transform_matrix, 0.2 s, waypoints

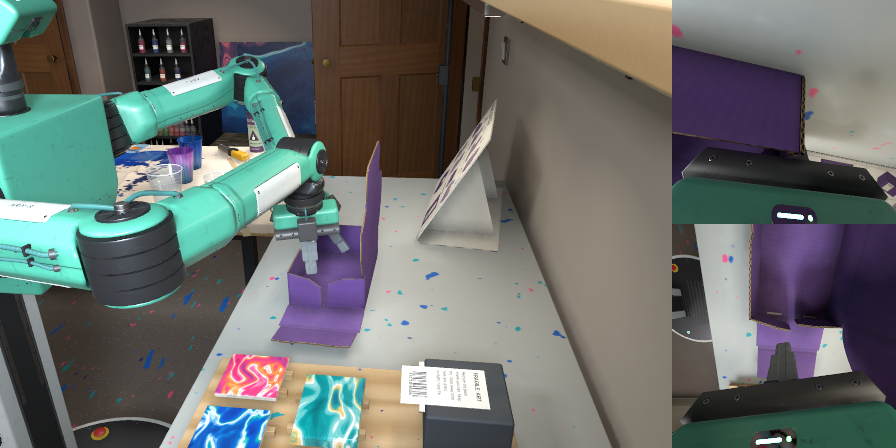R 579 -1 109, 4 8 -100, 97 23 6, 0. L 609 257 25, 56 -2 -83, 2 100 -1, 10. Base. Camera 748 -879 598, -12 90 -41, 99 13 -2
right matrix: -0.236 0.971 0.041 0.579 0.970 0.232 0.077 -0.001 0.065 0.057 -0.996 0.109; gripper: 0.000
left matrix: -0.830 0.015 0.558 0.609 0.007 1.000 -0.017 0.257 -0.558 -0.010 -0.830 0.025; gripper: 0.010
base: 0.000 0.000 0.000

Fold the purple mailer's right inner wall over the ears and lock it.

right matrix: -0.386 0.921 0.051 0.579 0.918 0.379 0.114 -0.020 0.086 0.091 -0.992 0.113
left matrix: -0.826 -0.004 0.564 0.611 -0.004 1.000 0.001 0.257 -0.564 -0.002 -0.826 0.010; gripper: 0.007
